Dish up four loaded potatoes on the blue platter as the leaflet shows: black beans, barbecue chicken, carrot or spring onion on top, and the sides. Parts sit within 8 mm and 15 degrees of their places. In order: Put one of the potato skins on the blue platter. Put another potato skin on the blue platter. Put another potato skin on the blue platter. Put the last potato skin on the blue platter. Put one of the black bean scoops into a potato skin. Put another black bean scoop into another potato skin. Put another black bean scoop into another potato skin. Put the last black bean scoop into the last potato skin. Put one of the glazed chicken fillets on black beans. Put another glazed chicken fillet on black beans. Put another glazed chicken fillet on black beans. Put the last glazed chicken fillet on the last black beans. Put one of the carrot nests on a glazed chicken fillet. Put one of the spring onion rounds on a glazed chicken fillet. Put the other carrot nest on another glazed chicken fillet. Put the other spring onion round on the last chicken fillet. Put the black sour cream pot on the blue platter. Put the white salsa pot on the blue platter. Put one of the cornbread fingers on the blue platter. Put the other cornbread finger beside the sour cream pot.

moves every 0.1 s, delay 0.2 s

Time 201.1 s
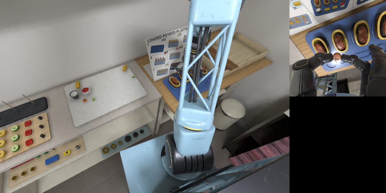C555 R574664409500600500600500503019t500475657i530600674m500518660r470599674e536515335

R522499518501520499500
R522500518501520500500
R522502517500519500500
R520503515500517500500
R516503513500514499500
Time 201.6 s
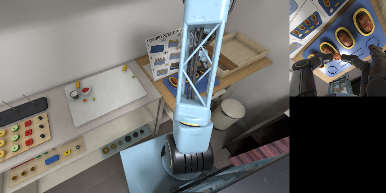C555 R585663418500600500594500467019t500475657i530600674m500518660r470599674e537521344

R511505510501511500500
R508506507501507500500
R505505503
R501502501500501500500
hold
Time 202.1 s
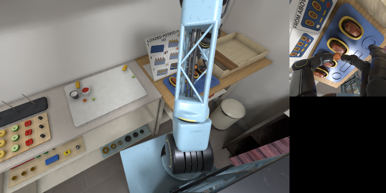C555 R592666424500600500586500449019t500475657i530600674m500518660r470599674e538525349

hold
hold
R499504500
R499509501
R500515502
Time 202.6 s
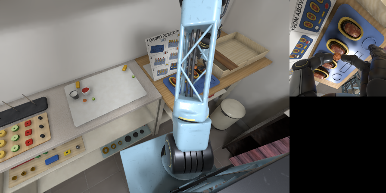C555 R592667424500600500585500448019t500475657i530600674m500518660r470599674e538526350

R500517501
R500514500
R500509500t500502500m500496499
R500504500t500501500m500499500
R500503500t500499500m500501500
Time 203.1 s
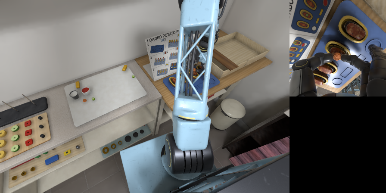C555 R592674424500600500586500448020t500475658i530600674m500518660r470599674e539529354

hold
Rm500501499
Rt500499500
Rt500496500m500503500
Rt500494500i500508495m500507500r500508496
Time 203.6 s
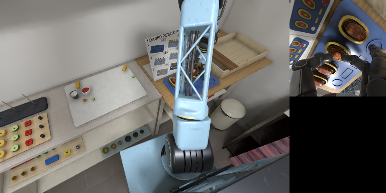C555 R592674424500600500586500448022t500474658i530600674m500520660r470599674e539529354

Rt500496500i500515491r500517490
Rt500499500i500518488r500519488
Ri500516489r500515489
R500498500i500511492r500510492
R500491500i500506495r500506495
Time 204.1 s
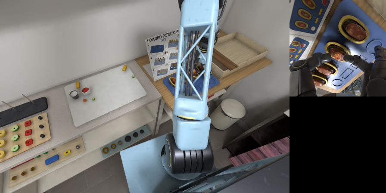C555 R592674424500600500585500448033t500470658i530615664m500527660r470616664e539529354

R498482499i500502498r500504497
R491475496500498500500i500502498r500502498
R481472492500494500500i500504496r500501499
R466478486500489500500
R453486481499485500500
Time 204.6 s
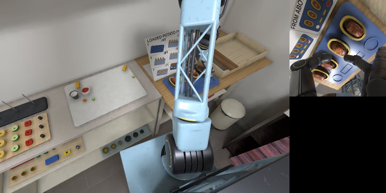C555 R588665423500600500587500451033t500471658i530621660m500527660r470624658e536524347

R446495479499483500500i500505496
R445500479499482500500
R445502478500482500500i500503497
R445502478500482500500
R445502478499483500500
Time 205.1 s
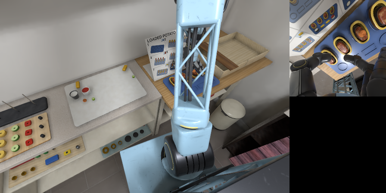C555 R565662414500600500597500476033t500471658i530625657m500527660r470624657e530516336

R445502478499483500500
R445502479499483501500
R445502479500482501500
R445503480500482500500
R444503480500483500500
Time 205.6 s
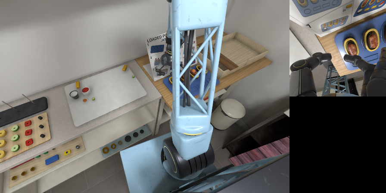C555 R536663402500600500600500507033t500471658i530625656m500527660r470624657e523510324

R444502481499483501500
R445502482499483501500
R444502482499482501500
R443502482500482500500
R444502483500483500500
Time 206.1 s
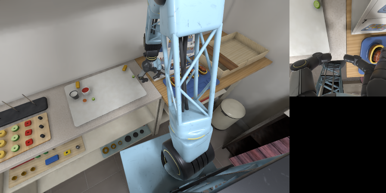C555 R507664392501600500592499538033t500471658i530625656m500527660r470624657e516508316

R444503484500483501500
R444503485500483501500
R443502485500483501500
R442502486499482501500
R443502487499482501500
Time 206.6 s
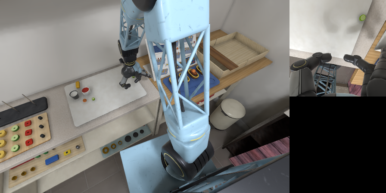C555 R478666384501600500576499565033t500471658i530625656m500527660r470624657e508509313

R443502488500483501500
R443502486500483500500
R443502486500482500500
R443502488500482501500
R443503488500483501500
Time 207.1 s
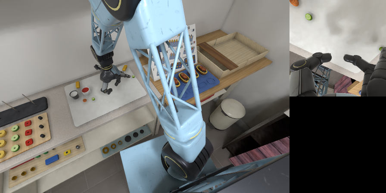C555 R448667377501600500551499586033t500471658i530625656m500527660r470624657e497512314

R444505488500483501500
R450507489500485501500
R459509491500488501500
R473511494500492501500
R484511496500495501500
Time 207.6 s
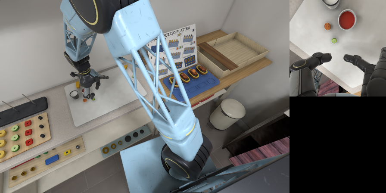C555 R420669371501600500524500597033t500471658i530625656m500527660r470624657e485519316

R494507498
hold
R500500500
hold
hold
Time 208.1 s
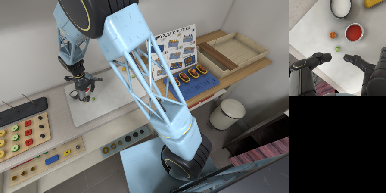C555 R414673369500600500517500598033t500471658i530625656m500527660r470624657e479522318

R500509500t500501500i500499501m500499500
R500518500t500503499i500496504m500496499r500497503
R500527500t500501500i500499501m500499500r500501500
R500528500t500502499i500497503m500497499r500497502
R501523500t500502501i500501499m500498501r500501499
R500515500t500504501m500496501
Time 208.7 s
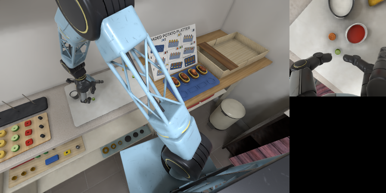C555 R414679369500600500517500598030t500472657i530624658m500525659r470624658e476525320

R500507499m500496501
Rt500504500m500495500
Rt500504500m500495500
Rm500495500
Rt500504500m500495500
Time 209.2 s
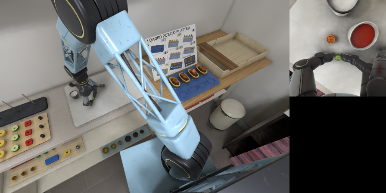C555 R414687369500600500517500598021t500476658i530622659m500520660r470622659e473529323

Rt500499499m500499499
Rt500501499i500501499m500497498r500501499
Rt500502497i500496503m500494496r500496503
R501499500t500501499i500493506m500498499r500493506
R501492500t500502500i500495504m500498500r500495504
R501483500
